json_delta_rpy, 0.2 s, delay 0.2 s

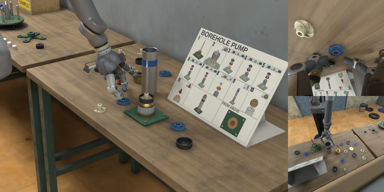R 575 67 37, 33 -23 -91, 57 82 0, 41, tips 0 -33 158, 30 125 156, 0 31 160, -30 124 157. Base. Camera -6 -1420 806, 37 82 -44, 92 -40 2

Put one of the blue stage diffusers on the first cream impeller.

{"arm": {"position": {"x": 0.1, "y": 0.2, "z": -10.2}, "grip": 0.20, "thumb": {"thumb_x": 0.0, "thumb_y": 5.9, "thumb_z": -0.1}, "middle": {"middle_x": 0.0, "middle_y": -5.1, "middle_z": 0.1}}}
